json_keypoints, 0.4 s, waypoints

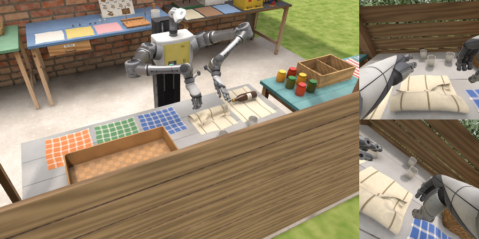R 690 -125 152, 0 0 -100, 100 0 0, 32, tips 15 27 134, 25 75 135, 6 75 135, -11 75 131. L 654 28 145, 22 -50 -84, -95 -29 -7, 40, tips 30 -105 101, 29 -155 105, 5 -166 110, -19 -156 105. Base. Camera 1964 -826 1188, -71 33 -62, 42 91 0
{"right": {"points": [689.7, -124.5, 272.3, 663.9, -124.8, 152.2, 715.9, -124.6, 152.3], "thumb": [14.6, 26.7, 134.0], "index": [25.2, 75.1, 135.3], "middle": [6.3, 74.7, 135.1], "ring": [-11.2, 74.9, 131.0]}, "left": {"points": [627.8, 88.2, 245.1, 625.8, 19.3, 142.5, 682.7, 36.8, 146.9], "thumb": [30.4, -104.6, 101.2], "index": [28.7, -155.0, 104.8], "middle": [4.8, -165.9, 110.0], "ring": [-19.1, -156.4, 105.3]}, "base": [0.0, 0.0, 0.000]}

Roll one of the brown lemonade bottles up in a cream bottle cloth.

{"right": {"points": [690.0, -124.4, 272.1, 664.3, -124.6, 152.0, 716.2, -124.5, 152.1], "thumb": [14.4, 26.1, 134.0], "index": [25.1, 75.3, 135.0], "middle": [6.3, 74.5, 135.0], "ring": [-11.1, 74.7, 131.2]}, "left": {"points": [581.7, 53.4, 197.4, 595.2, -37.6, 114.8, 649.1, -12.5, 117.5], "thumb": [30.9, -104.9, 101.3], "index": [28.8, -155.0, 104.7], "middle": [4.9, -165.8, 109.6], "ring": [-19.5, -156.2, 105.4]}, "base": [0.0, -0.1, 0.000]}
